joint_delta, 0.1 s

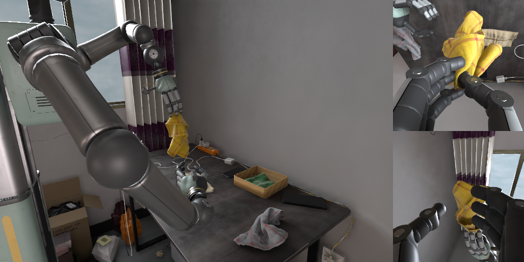R joints 28 55 -84 82 31 58 -32, 463 -160 916, 29 94 15, -96 29 0, 34, tips 0 -27 145, 23 25 146, 0 25 146, -23 25 146. L joints 120 12 -102 116 -68 6 100, 461 -43 1128, 27 -13 -95, 12 99 -10, 0, tips 0 7 145, 23 -1 145, 0 -9 148, -23 3 145. Torso joints 811. Base. Camera 147 -872 1255, 43 87 -23, 89 -45 -4

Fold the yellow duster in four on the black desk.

R476478522483522516511499t500500500i500500500m500500500r500500500 L498508508503497502533500t500491496i500500500m500511496r500500500 B500500500
